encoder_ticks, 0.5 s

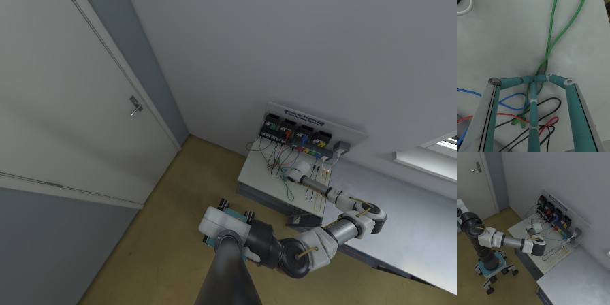R joints 81 50 -122 108 66 -53 -47, 510 -244 772, 6 3 -100, -43 90 0, 3, tips 0 -8 199, 7 4 199, -7 4 199. Torso joints 439. Base. Camera 34 17 1942, 38 18 -91, 41 -91 0
2975,2612,658,3278,2799,1448,1513,3,0,-8,199,7,4,199,-7,4,199,439,0,0,2048

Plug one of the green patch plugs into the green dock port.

2972,2721,634,3336,2755,1467,1453,5,0,-9,200,8,4,201,-7,4,199,439,0,0,2048
